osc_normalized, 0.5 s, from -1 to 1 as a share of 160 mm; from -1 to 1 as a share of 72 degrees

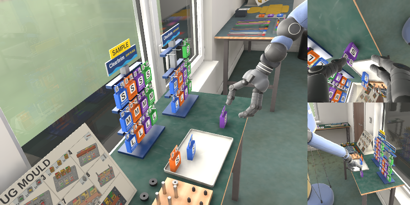R 630 -395 102, 39 38 -84, -87 44 -21, 68, tips 0 -46 176, 15 44 178, -15 44 178. Base. Camera 325 494 692, 56 -65 -50, -80 -59 -13

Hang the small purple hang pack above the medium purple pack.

[-0.059, -0.009, -0.200, 0.240, -0.198, -0.286, 0.11, 0.000, 0.000, 0.000, 0.000, 0.000, 0.000, 0.000, 0.000, 0.000, 0.000, 0.000, 0.000]
